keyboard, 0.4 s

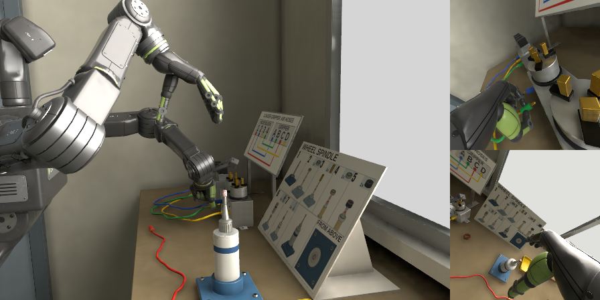R -79 50 785, 0 100 0, 98 0 20, 96, tips 15 -12 123, 21 106 124, 4 106 125, -13 107 122, -28 104 102. L -55 381 1222, 15 98 16, 22 12 -97, 2, tips 18 -34 106, 19 -57 108, 7 -45 63, -10 -43 56, -22 -41 50. Base. Camera 418, 0 15 99, 100 3 0

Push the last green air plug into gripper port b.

L> d8 r1 w1 k1 e1 j7 x2
